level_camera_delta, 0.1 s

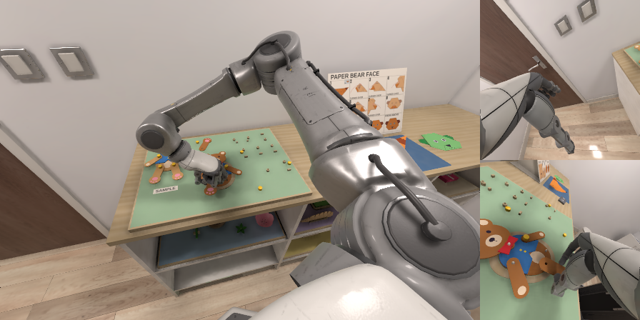R -94 446 377, 0 100 0, 100 0 -4, 10, tips 17 33 123, 18 70 123, 7 48 70, -11 45 62. L -594 165 121, 0 100 0, 58 0 -82, 104, tips 9 10 133, 25 -112 135, 6 -113 135, -11 -113 131. Base. Head -35 42. Camera 500, 0 67 74, 100 0 0

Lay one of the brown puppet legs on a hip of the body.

R500504499503501500490t500505498i501495498m500500500r500499500 B500500500
